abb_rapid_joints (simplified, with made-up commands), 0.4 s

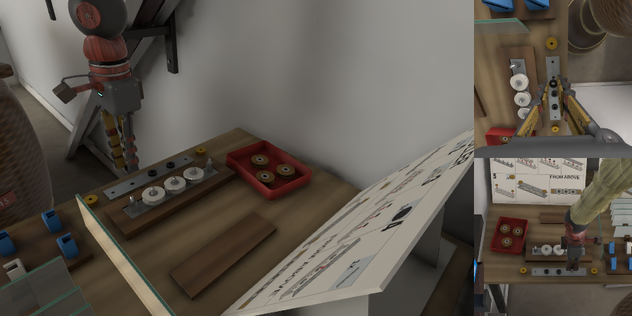R joints -24 3 45 111 0 21 -45, 394 166 66, 0 0 -100, -94 35 0, 17. Torso joints 262. Camera 790 -201 418, -32 76 -56, 91 42 5
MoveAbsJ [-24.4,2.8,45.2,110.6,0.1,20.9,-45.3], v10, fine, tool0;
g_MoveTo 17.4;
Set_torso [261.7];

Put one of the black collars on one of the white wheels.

MoveAbsJ [-18.3,7.3,41.8,103.7,0.0,27.1,-51.4], v200, fine, tool0;
g_MoveTo 11.6;
